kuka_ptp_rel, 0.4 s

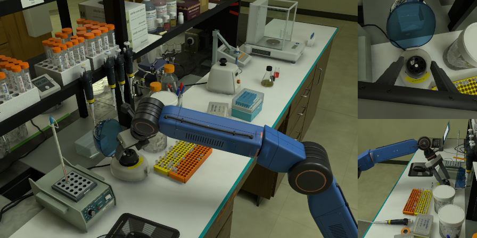R joints -20 24 56 -22 73 42, 1120 134 1004, 53 -19 -82, -35 -94 0, 76. Camera 453 866 1772, 44 -71 -55, -86 -52 -1

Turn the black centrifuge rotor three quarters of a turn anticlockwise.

PTP_REL {A1 -2.57, A2 9.84, A3 -16.63, A4 -8.82, A5 19.92, A6 21.35}
GRIP(69.7)
